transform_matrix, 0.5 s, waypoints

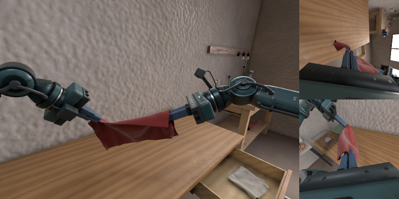R 486 -6 1176, 5 91 -42, 100 -5 1, 3. L 487 221 1163, 60 -43 -68, 19 -74 64, 1. Base. Head 6 17. Camera 122 10 1343, 95 10 -30, 10 -99 0
right matrix: 0.009 0.999 0.049 0.486 0.422 -0.048 0.905 -0.006 0.907 0.013 -0.422 1.176; gripper: 0.003
left matrix: 0.777 0.195 0.599 0.487 0.516 -0.743 -0.427 0.221 0.362 0.641 -0.677 1.163; gripper: 0.001
base: 0.000 0.000 0.000
head: 0.101 0.300

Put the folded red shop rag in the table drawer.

right matrix: 0.022 0.999 0.046 0.487 0.639 -0.050 0.768 -0.012 0.769 0.012 -0.639 1.182; gripper: 0.000
left matrix: 0.777 0.201 0.596 0.488 0.551 -0.676 -0.490 0.198 0.304 0.709 -0.636 1.107; gripper: 0.000
head: 0.101 0.301
